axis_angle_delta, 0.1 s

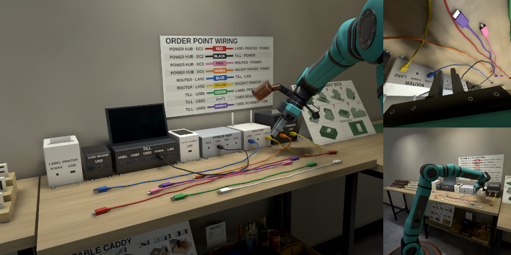R 808 -229 90, 25 51 -82, -90 44 -1, 18. Camera -97 413 330, 93 -32 -19, -34 -94 -5

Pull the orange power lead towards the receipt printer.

position: -1.5 2.9 0.0; rotation: 0.02 0.02 1.00 12.5
